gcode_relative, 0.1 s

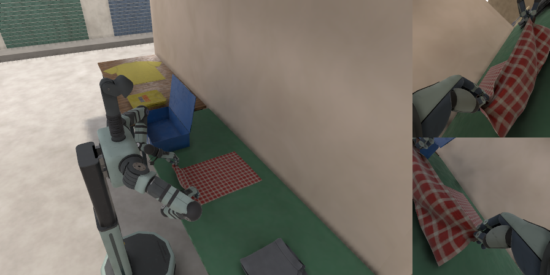R 386 -150 114, 41 13 -90, 86 28 43, 0, tips 18 46 101, 21 51 107, 4 41 103, -10 39 102. L 386 156 114, 39 -19 -90, -81 39 -43, 0, tips 10 -45 101, 17 -45 105, 2 -48 106, -11 -41 102. Base. Camera -47 -1124 1330, 37 71 -59, 89 -45 2

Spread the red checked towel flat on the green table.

T1 G91 G1 X-2.7 Y0.9 Z-2.7
T2 G91 G1 X-2.8 Y0.1 Z-3.7
